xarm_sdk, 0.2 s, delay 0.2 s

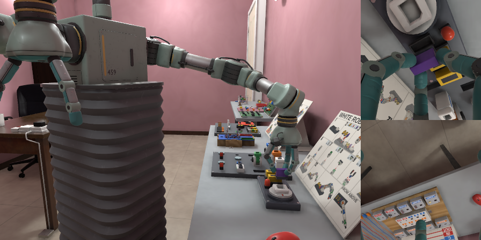R 329 -381 349, 0 0 -100, 49 87 0, 142, tips 0 -82 147, 71 41 147, -71 41 147. L 601 237 93, -1 0 -100, -90 -43 1, 25, tips 0 30 147, 14 -8 147, -13 -8 146. Base. Camera 763 -602 413, -56 81 -18, 82 57 -2
right.set_servo_cartesian([329.4, -381.4, 348.6, 180.0, -0.2, 150.6])
right.set_gripper_position(850)
right.move_thumb(0.0, -81.8, 146.7)
right.move_index(70.7, 40.8, 146.7)
right.move_middle(-70.7, 40.8, 146.7)
left.set_servo_cartesian([600.9, 237.5, 93.4, 179.7, 0.4, -64.8])
left.set_gripper_position(147)
left.move_thumb(0.0, 30.2, 146.8)
left.move_index(13.6, -7.7, 146.9)
left.move_middle(-13.1, -7.7, 146.4)
base.move(0.0, 0.0, 0.0)

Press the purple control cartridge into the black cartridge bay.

right.set_servo_cartesian([329.0, -380.9, 348.9, 180.0, -0.2, 150.6])
left.set_servo_cartesian([604.2, 233.4, 78.5, 180.1, 0.1, -64.9])
left.set_gripper_position(60)
left.move_thumb(0.0, 30.0, 146.6)
left.move_index(8.8, -6.3, 144.8)
left.move_middle(-9.2, -7.0, 144.7)
base.move(-0.1, 0.0, 0.0)
